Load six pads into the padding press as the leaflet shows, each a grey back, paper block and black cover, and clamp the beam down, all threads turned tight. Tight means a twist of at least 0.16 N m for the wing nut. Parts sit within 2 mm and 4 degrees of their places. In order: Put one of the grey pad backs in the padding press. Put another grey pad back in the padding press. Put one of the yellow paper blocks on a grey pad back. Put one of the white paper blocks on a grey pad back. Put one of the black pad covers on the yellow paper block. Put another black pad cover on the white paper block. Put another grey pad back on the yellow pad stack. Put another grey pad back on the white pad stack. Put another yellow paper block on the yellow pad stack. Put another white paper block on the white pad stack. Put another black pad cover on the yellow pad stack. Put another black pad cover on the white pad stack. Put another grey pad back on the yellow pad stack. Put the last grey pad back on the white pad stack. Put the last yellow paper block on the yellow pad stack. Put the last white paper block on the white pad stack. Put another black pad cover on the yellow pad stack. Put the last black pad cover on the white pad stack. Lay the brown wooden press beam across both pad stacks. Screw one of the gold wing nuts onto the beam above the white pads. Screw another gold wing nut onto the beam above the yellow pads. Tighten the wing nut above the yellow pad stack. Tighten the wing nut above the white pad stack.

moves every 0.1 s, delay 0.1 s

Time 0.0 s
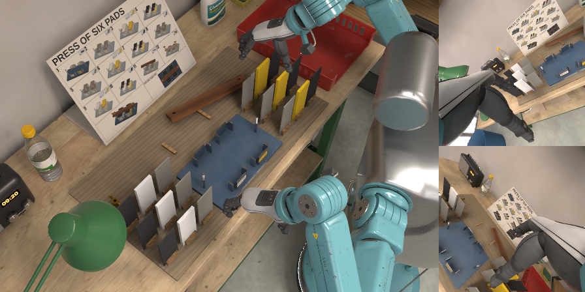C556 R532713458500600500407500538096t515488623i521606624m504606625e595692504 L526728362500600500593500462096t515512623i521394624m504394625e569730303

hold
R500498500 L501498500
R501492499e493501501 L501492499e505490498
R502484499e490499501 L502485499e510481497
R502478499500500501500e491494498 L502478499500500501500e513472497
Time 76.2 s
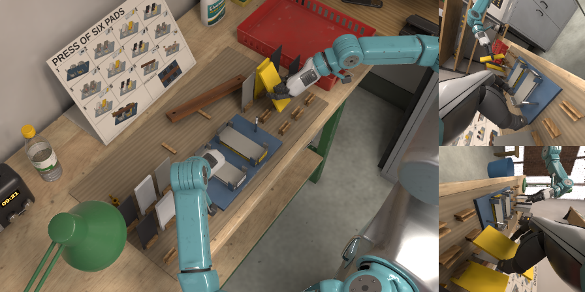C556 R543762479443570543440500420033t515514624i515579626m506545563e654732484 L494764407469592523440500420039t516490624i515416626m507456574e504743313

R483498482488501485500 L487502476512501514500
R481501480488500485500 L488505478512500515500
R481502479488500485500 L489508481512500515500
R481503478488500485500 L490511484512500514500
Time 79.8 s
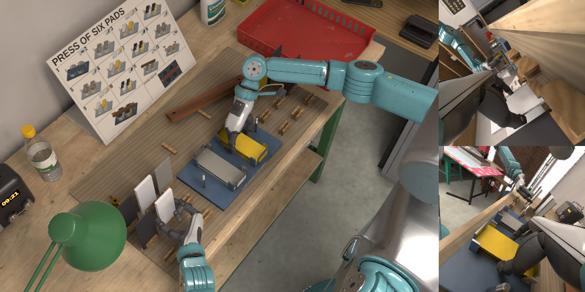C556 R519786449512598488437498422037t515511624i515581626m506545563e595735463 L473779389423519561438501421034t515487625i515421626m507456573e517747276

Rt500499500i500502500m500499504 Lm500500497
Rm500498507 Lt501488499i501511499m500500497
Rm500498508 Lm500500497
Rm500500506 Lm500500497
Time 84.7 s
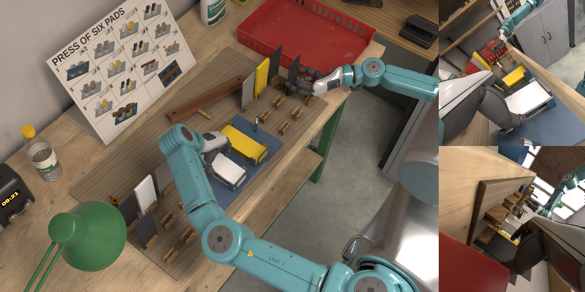C556 R560779504420521557442500419039t515509624i515584626m506544574e675759465 L504783429514599492442502418034t515487624i515421625m507455564e511736351

L500506500t500494500i500505500
hold
L500500500m500500501
Rt500504500i500496500 Lt500497500i500503500
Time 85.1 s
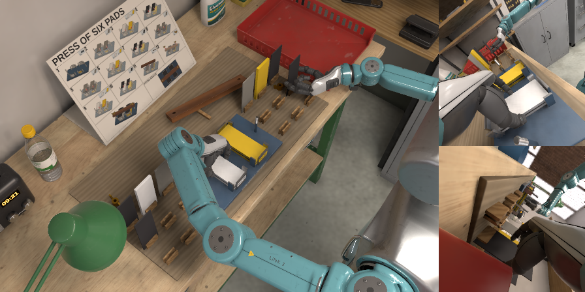C556 R560779505420521557442500419039t515509624i515584626m506544574e675759465 L504786429514599493442502418033t515487624i515421625m507456566e512737352

Rt500505500 L500501500t500499500i500501500m500500499
Ri500496500 Lt500501500i500499500m500500499
Rt500504500i500495500 Lt500502500i500499500
Rt500502500i500497500m500500499 Lt500502500i500498500
Rt500504500i500496500m500500497 Lt500503500i500497500
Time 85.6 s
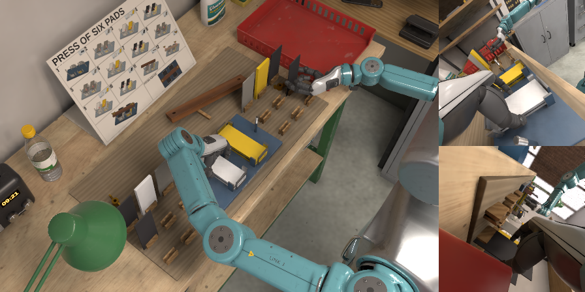C556 R560779505420521557442500419034t515513624i515580626m506544574e675759465 L504786429514599493442502418036t515489624i515419625m507456565e512737352

Rt501505499i501495499 Lt500502500m500500501
Rm500500497 Lm500500504
Rm500500497 Lm500500506
Lm500500506
Rt500505500i500495500m500500497 Lm500500504
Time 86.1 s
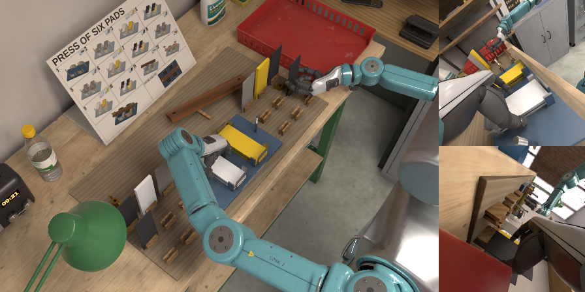C556 R560779505420521557442500419033t515513624i516579625m506544570e675759465 L504786429514599493442502418039t515491624i515416625m507456569e512737352

Lm500500503
hold
R500499500 L500499500
R500494500 L500493500
R500486500 L500484500t500499500
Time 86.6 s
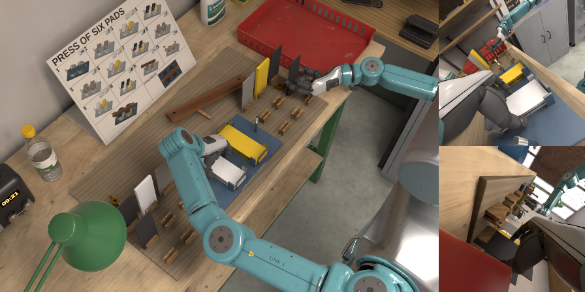C556 R560779505420521557442500419033t515513624i515579625m506544567e675759465 L504786429514599493442502418040t515491624i515416625m507456574e512737352

R498477498498500498500 L499470496501500502500e489487489
R495472494496500495500 L497458491503501505500e483483479
R492476489493500490500 L493459482506502509500e480486467
R490483485490500487500 L490468474509502513500
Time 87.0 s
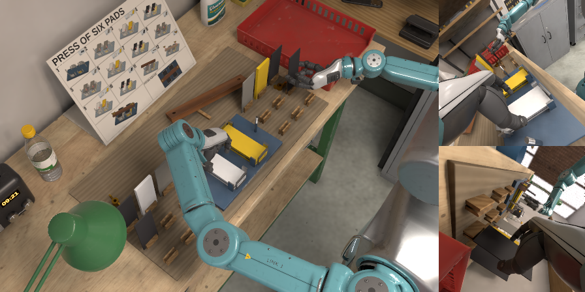C556 R559770504421525556442499419033t515513624i515579625m506544567e676750471 L504774428510599494442501419039t515490624i515416625m507456574e508732347

R490487484488501485500 L485480468511502515500
R490489483487501484500 L481491466512501514500
R489490484487501484500 L479497465512501514500
R488490484487501485500 L479499465512500514500
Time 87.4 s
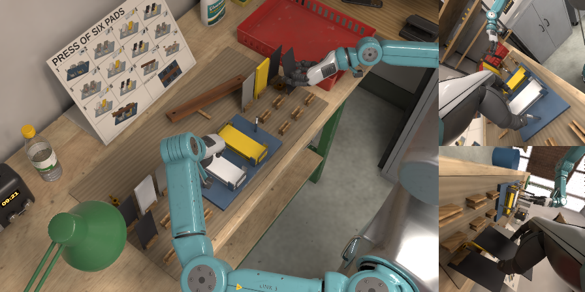C556 R555765497430549552441500419033t515513624i515579625m506544567e672734480 L497765416489599509440500420039t515490624i515416625m507456574e501731327

R487490483487501485500 L479500465512500514500
R485491481487501484500 L478500465512500514500
R482493478487501484500 L478500465511500515500
R479496475487500485500 L478501466511500515500e509495449
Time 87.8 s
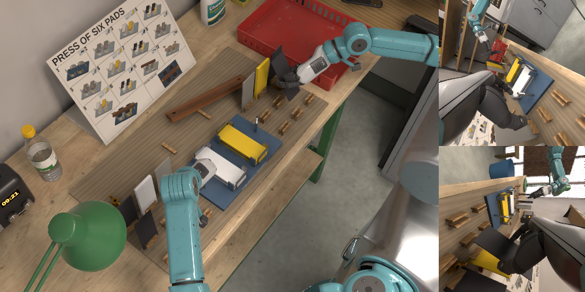C556 R551762489445572542440500420033t515513624i515579625m506544567e660734483 L488764401467591525440501420039t515490624i515416625m507456574e502734304

R476499472488500485500 L480503469512500514500
R473501469488500485500 L482506472512500514500
R472502468487500485500 L484510475512500515500
R472503469487500485500 L487512479512501515500
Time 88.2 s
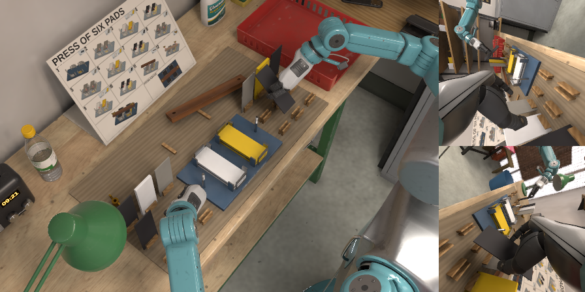C556 R542762476464589528440500420033t515513624i515579625m506544567e641735484 L479765388448576539440500420039t515490624i515416625m507456574e507732283

R472503469488500485500 L489514482512501515500
R472503469488500485500e451493488 L490515484512500514500
R475505472489500487500e457492487 L491515486512500513500
R478507477490500489500e463496485 L493513489510500512500
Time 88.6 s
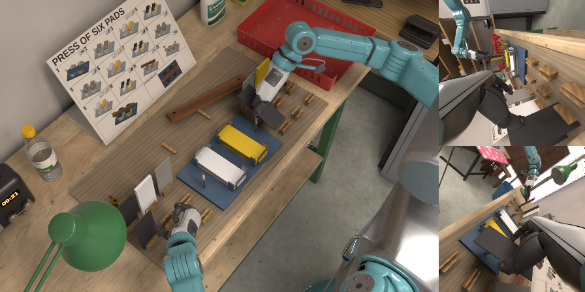C556 R532764462486598511440500420033t515513624i515579625m506544567e619734479 L474770380434555550439500420039t515490624i515416625m507456574e514731271

R480509481491500490500 L493511490509500511500
R483514486492501491500 L493510491508500510500
R486518490493501493500 L493510491507500509500
R487521493493500493500 L494510491507500509500
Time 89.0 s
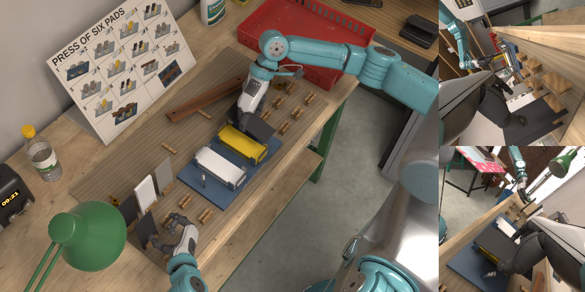C556 R524768453502600498439500420033t515513624i515579625m506544567e605732472 L471774376426537556439501420039t515490624i515416625m507456574e519736267

R489520494494500494500 L494510491507500509500
R490517495495500495500 L493510491507500509500e533549505
R494512497497500497500 L494507492505499507500e528539507
R497506499 L497504495503499504500e515519504
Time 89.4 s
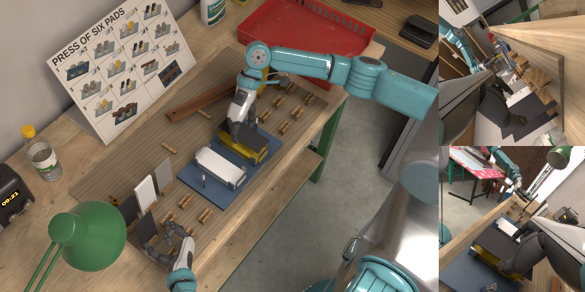C556 R520776449512599489439498421033t515513624i515579625m506544567e596734464 L468777372423522560439501421039t515490624i515416625m507456574e531755267

Le504505501
R500500500500500500500
hold
R500500500 L500500501
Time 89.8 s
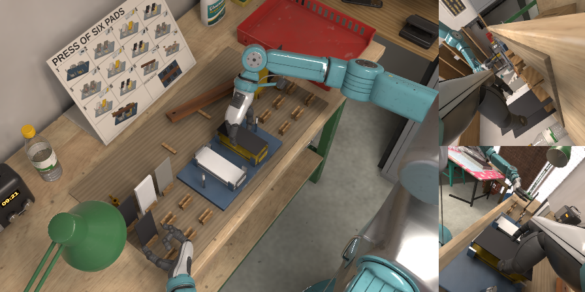C556 R519778449513598488439498421033t515513624i515579625m506544567e594734463 L467778371422517560440500420039t515490624i515416625m507456574e535760269

R500503501 L497501504499500499500
R499507501 L493501506498501498500e493501508
R499509501 L490500508
R500510500 L490501509499501498500
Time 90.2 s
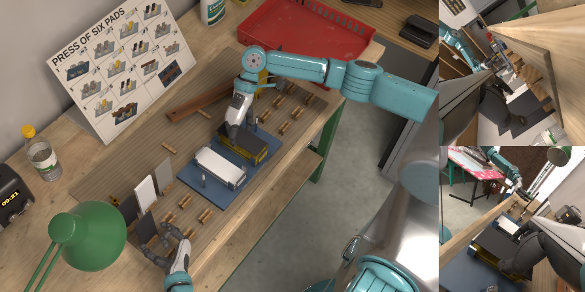C556 R519779449513598488439498420033t515513624i515579625m506544567e594734462 L465778372422519560439500421039t515490624i515416625m507456574e533760270

R500510500 L491500508499501499500
R500511500 L493500506
R500509500 L496500503
R500507500
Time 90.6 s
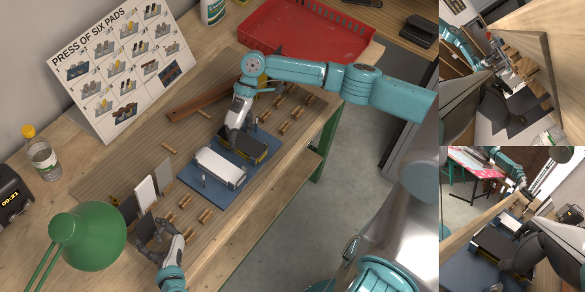C556 R519784449513598488439498421033t515513624i515579625m506544567e594736461 L462779375423521560438500421039t515490624i515416625m507456574e530761274

hold
R500501500499499500500 L500500500
Rt500504500i500496500 Lt500498500i500503500
R500500500500500500500t500501500i500499500 Lt500496500i500505500
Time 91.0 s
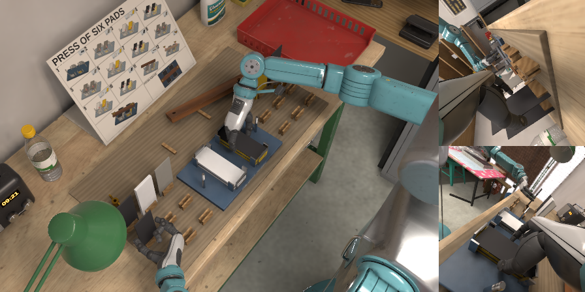C556 R519785449513598487440497420033t515513624i515579625m506544567e593736460 L462778375423521560438500421039t515490624i515417625m507456574e530761274

Rt500499500i500501500 Lt500496500i500505500
Rt500499500i500502500 Lt500496500i500505500
Rt500498500i500502500 Lt500498500i500503500
Rt500497500i500502500 Lt501496500i501504500m500500497
Ri500502500
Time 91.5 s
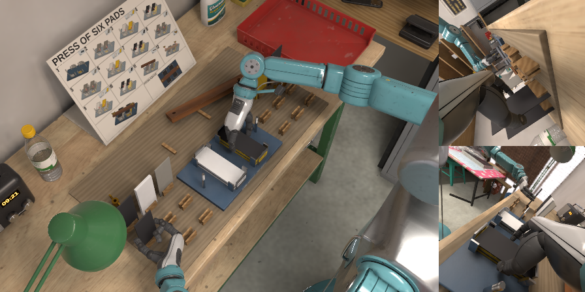C556 R519785449513598487440498420036t515511624i515581625m506544567e593736460 L462779375423521560438500421034t515488625i515421626m507456574e530761274

Rt500499500i500502500m500500503 Lt500495500i501505500m500500497
Rm500500505 Lm500500497
Rm500500505 Lm500500497
Rm500500504
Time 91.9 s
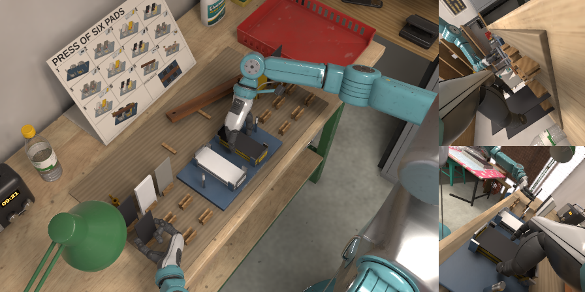C556 R519785449513598487440498420039t515509624i515583625m506543571e593736460 L462778375423521560438500421034t515487625i515421626m507456570e530761274

hold
hold
R500492500 L500493500
R500482500 L500484500
R501468504499500499500 L502475503498500497500t500495499i500505499m500500499
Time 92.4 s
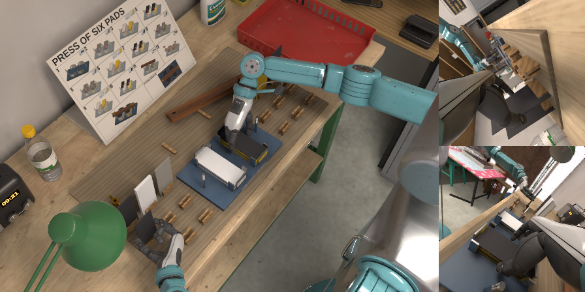C556 R519784449513598487440498420039t515509624i515584625m506543574e593736461 L462778375423521560438500421034t515487625i515421626m507456568e529760274

R503459509499500497500 L506473506495500494500
R506457517501500499500 L510477510492500490500
R508463523504500502500 L513484512489500487500
R508477524508500507500e518490518 L513488513487500485500
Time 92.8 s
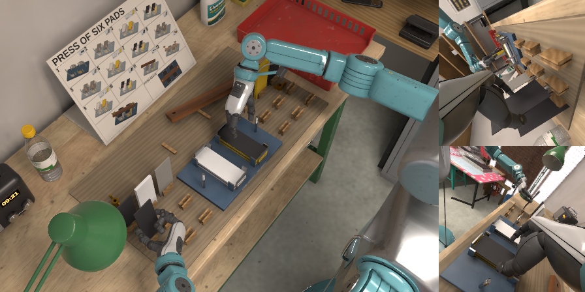C556 R520768453514598488440499420039t515509624i515584625m506543574e593728463 L464768378425531559438500421034t515487624i515421625m507456567e521746271

R507490520510500511500e527501521 L513489513487499484500
R506496518511500514500e531506521 L513489514487499484500
R505497517512500515500 L513489515487499485500
R506498517512500514500 L514491516488499485500
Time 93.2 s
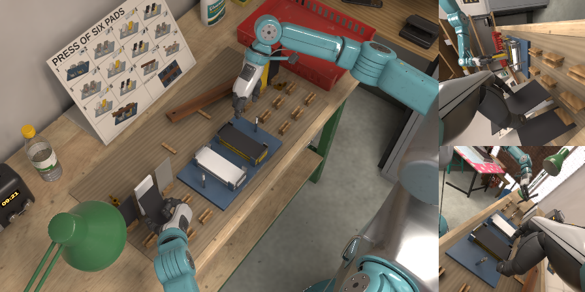C556 R522762463499600501440500420039t515509624i515584625m506543574e602727471 L470764383435556550439500421034t515487624i515421625m507456567e513737276

R506498517512500514500 L516492518488499484500
R506499517511500514500 L518494522487500484500
R506501516511500515500 L521496526487500485500
R506504514512500515500 L524500530488500485500
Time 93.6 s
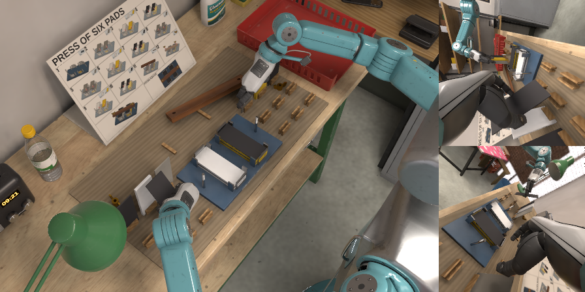C556 R523761471478596517439500420039t515509624i515584625m506543574e614730478 L476761391450578538440500420034t515487624i515421625m507456567e507738290

R506507512512500514500 L525502532488500485500
R507510509512500514500 L525503533488500485500
R507513507512500514500 L526503533487500485500
R507515506511500514500 L526503533487500485500
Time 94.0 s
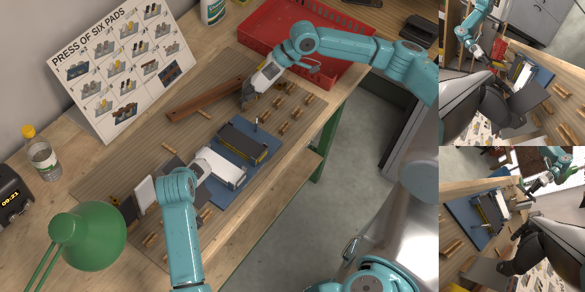C556 R525763476458585533439500421039t515509624i515584625m506543574e627736481 L487763404470592523440500420034t515487624i515421625m507456567e502738310

R507517505511500514500 L525503534488500485500
R507517504512499515500 L524506534489500485500
R507518504512499515500 L522511532489500485500
R507518505512500514500e525512496 L517521529489500485500
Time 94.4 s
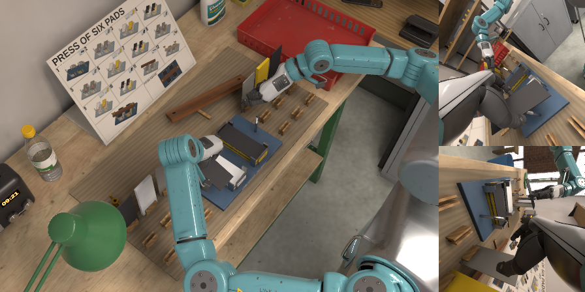C556 R527769479441567545439500420039t515509624i515584625m506543574e639743481 L498765418492600506440500420034t515487624i515421625m507456567e503736332

R507517505511500514500 L511529525490500486500
R506515504510500512500 L506527518493500490500
R505511502508500509500 L503518511496499494500
R503506501505500505500 L501509504
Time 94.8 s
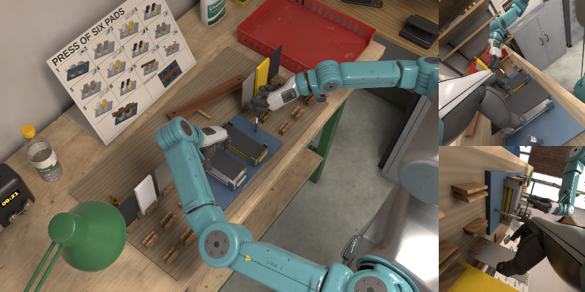C556 R530775482429547554440500420039t515509624i515584625m506543574e648748479 L504775428513599493439502420034t515487624i515421625m507456567e511735351

hold
L499501500
L499501501500500500500
hold
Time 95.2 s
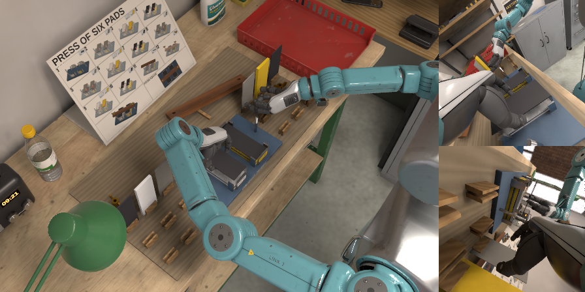C556 R530777482427541555440501420039t515509624i515584625m506543574e650750478 L504777429515598491440502420034t515487624i515421625m507456567e512735353

L500499500
hold
R501500499 L501500499 B502500500
R503500497 L503500498 B504500500
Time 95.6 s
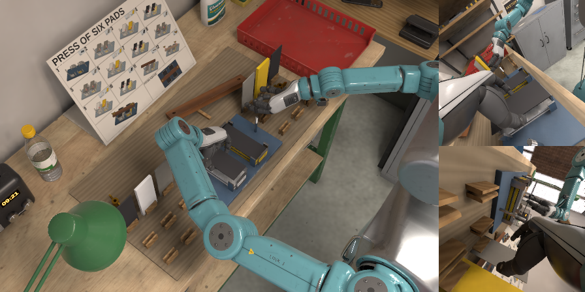C556 R530777482427541555439501420039t515509624i515584625m506543574e650750478 L504777429515598491440502420034t515487624i515421625m507456567e512735354

R504501497 L504501497 B505500500
R506501496 L505500495 B507500500
R507500494 L507500494 B509500500
R508500493 L508500493e494503488 B510500500
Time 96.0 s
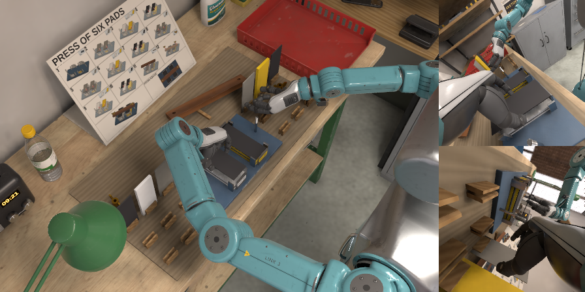C556 R530777482427541555440500420039t515509624i515584625m506543574e650751479 L504777429515599491440502420034t515487624i515421625m507456567e509737353

R509500493 L508501493 B511500500
R510500492 L510500491 B512500500
R511500491 L511500491 B514500500
R511501490 L511500491 B515500500
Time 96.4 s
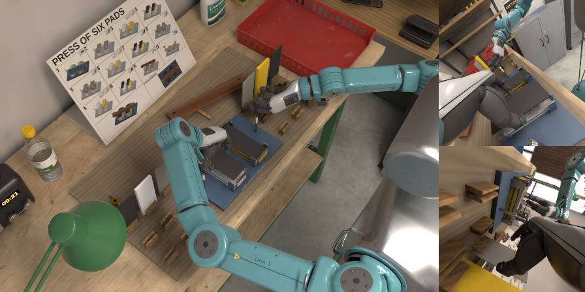C556 R530777482428541555439501420039t515509624i515584625m506543574e650752481 L504777429515599491440502420034t515487624i515421625m507456567e503739350

R512500491 L512500490t501495500 B515500500
R513500490 L513500489 B515500500
R513500489 L514500489 B516500500
R512501489 L513500490 B516500500
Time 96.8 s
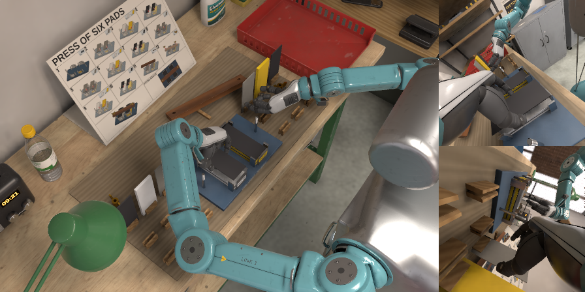C556 R530777482427541555440501420039t515509624i515584625m506543574e650752483 L504777429515599491440502420034t516488624i515421625m507456567e497742348

R512500490 L512500490 B516500500
R512499490 L512500490 B515500500
R512500490 L512500490 B515500500
R512501491 L511500490 B514500500
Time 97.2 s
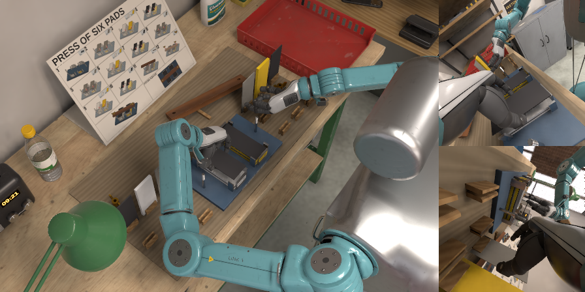C556 R530777482427541555440500420039t515509624i515584625m506543574e649753486 L504777430515599492440502420034t516488624i515421625m507456567e490744347

R511501492 L510500491 B513500500
R509500492 L510500492 B512500500
R508500492 L510500493 B511500500
R508500494 L508500494 B509500500
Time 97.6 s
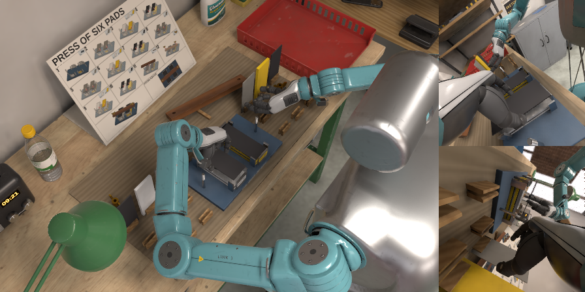C556 R530777482427541555440500420039t515509624i515584625m506543574e649753488 L504777429515599492440502420034t516488624i515421625m507456567e485746347

R507500495 L506500495 B508500500
R505499496 L505500496 B506500500
R503500497 L504500497 B505500500
R502500497
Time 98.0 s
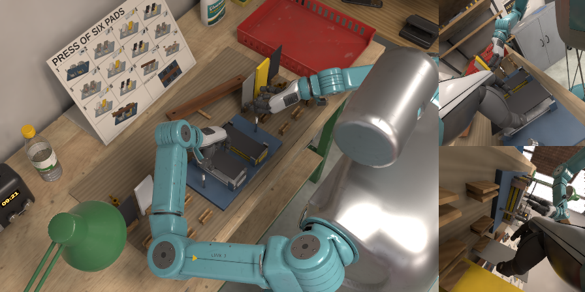C556 R530777482428541555439501420039t515509624i515584625m506543574e649753489 L504777430515598492440502420034t516488624i515421625m507456567e482747347

L501500499
hold
hold
R500500501
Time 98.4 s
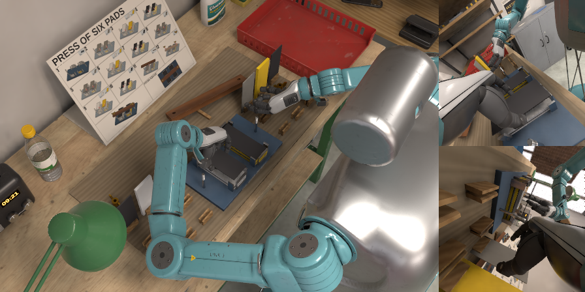C556 R530777482428541555439500420039t515509624i515584625m506543574e649753489 L504777429515598491440502420034t516488624i515421625m507456567e482747347

hold
hold
hold
R497502503499499500500 L500504500500501500500
R494504506 L500507500
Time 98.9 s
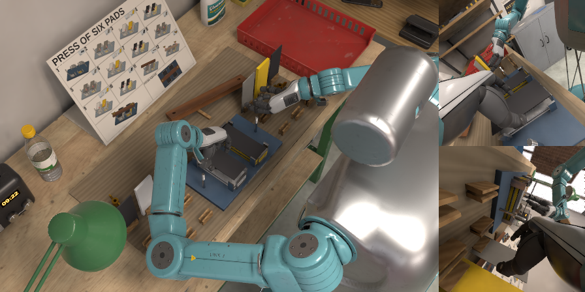C556 R530777482428541555439500420039t515509624i515584625m506543574e649753489 L504777429515598491440502420034t516488624i515421625m507456567e482747347

R491504509499499500500 L500509500
R490503509499499500500 L500510500
R491502508499499499500 L500511500
R493501506 L500511500
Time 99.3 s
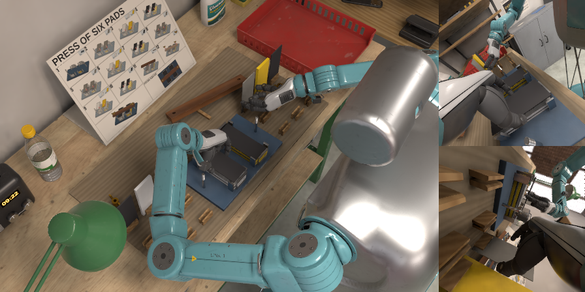C556 R527778485427542554441499419039t515509624i515584625m506543574e646752491 L504781429515598491439502420034t516488624i515421625m507456567e483748347

R496500503 L501509500
L501507500
R500500501
hold
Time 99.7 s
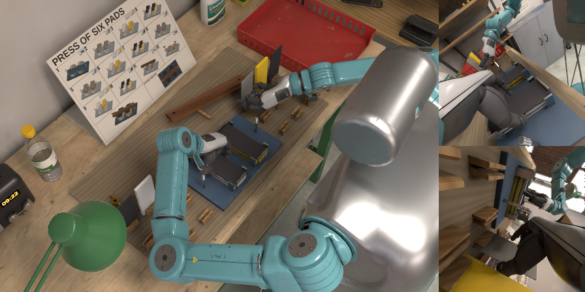C556 R525778487427543553441499419038t515510624i515584625m506543574e644751492 L504785429515598491439502420034t516487624i515421625m507456567e483750346

hold
Rt500502500i500497500 Lt499496500i500503500
Rt500505500i500495500 Lt500499500i500501500
Lt500501500i500499500
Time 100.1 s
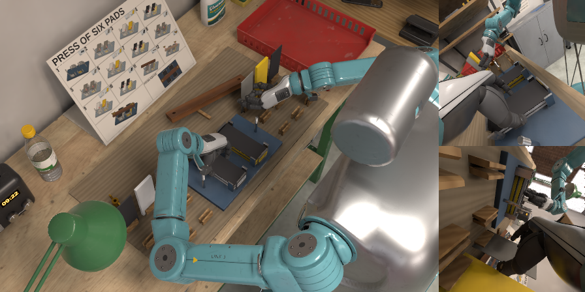C556 R525778487427543553441499419036t515511624i515582625m506543574e644751492 L504785429515598491439502420034t515488624i515421625m507456567e484750346

Rt500504500i500495500 Lt500501500i500499500
Rt500502500i500497500 Lt500502500i500498500
Rt500504500i500496500m500500497 Lt500503500i500497500
Rt500505500i500495500
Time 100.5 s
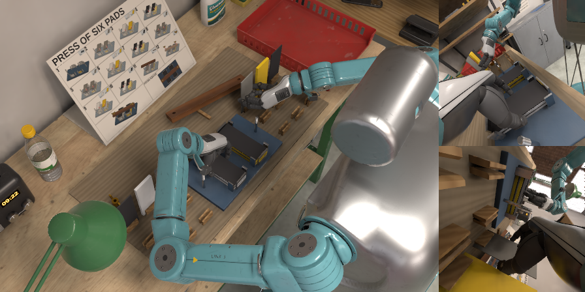C556 R525778487427543553441499419034t515513624i515580626m506543574e644751492 L504785429515598491439502420037t515489624i515419625m507456567e484750346

Rm500500497 Lt500501500i500498500m500500503
Ri501495499m500500497 Lm500500505
Lt500499500m500500505
hold
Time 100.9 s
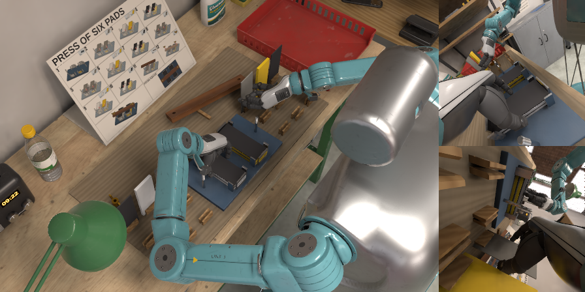C556 R525778487427543553441499419033t515513625i515579625m506544569e644751492 L504785429515598491439502420040t515491624i515417625m507456571e484750346

Rm500500498 Lm500500502
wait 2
R500493500 L500492500
R500485499 L499482500
R499476499498500499500 L495468498499500499500
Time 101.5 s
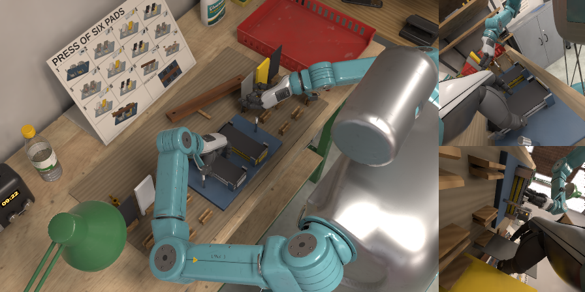C556 R525777487427543553441499419033t515513625i515579625m506544567e644750493 L504784429515598491439502420039t515490624i515417625m507456574e483750347

R498472498496500496500 L491459495498500499500
R497476496493500491500 L483457491499500501500
R496483494490500487500 L478463488501500504500
R495486493489500486500 L478476488505500508500
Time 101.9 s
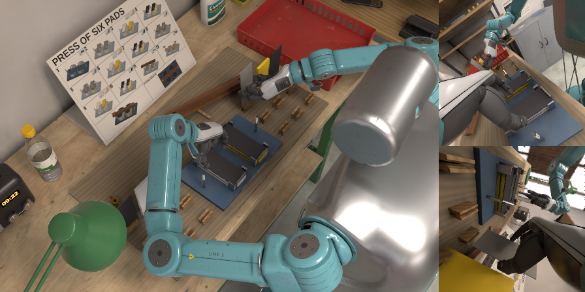C556 R524768486430550551441499419033t515513625i515579625m506544567e641745496 L500768427515598490439501420039t515490624i515417625m507456574e480743347

R494487493489500486500 L481489490509500512500
R494487493488501485500 L484496491511500514500
R495487493488501485500 L485498491512500514500
R495487493489500486500 L484498491512500514500
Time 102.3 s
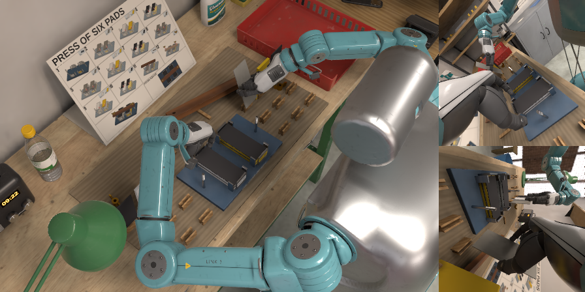C556 R523763483444571542440499420033t515513625i515579625m506544567e630741500 L492762423499600500440500420039t515490624i515417625m507456574e478739339

R495488492489500486500 L484498491512500514500
R495491490488500485500 L485499492512500514500
R495494488488500485500 L485501492512500514500e501499471
R495497486489500486500 L487504491511500514500
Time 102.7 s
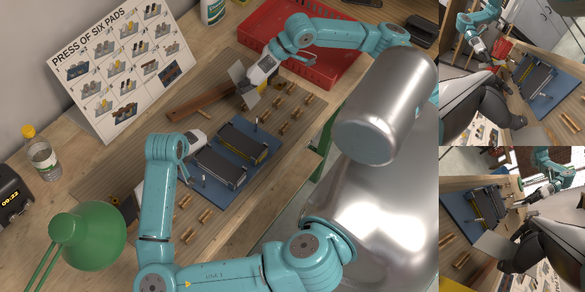C556 R521759478461588529440500420033t515513625i515579625m506544567e617739501 L484761419478596517440500420039t515490624i515417625m507456574e478740328

R496500484489501486500 L490507491511500514500
R497503482488501486500 L493510492512500514500
R498504481488500486500t501506499 L494513492512500514500
R498505480488500485500 L495515492512500515500
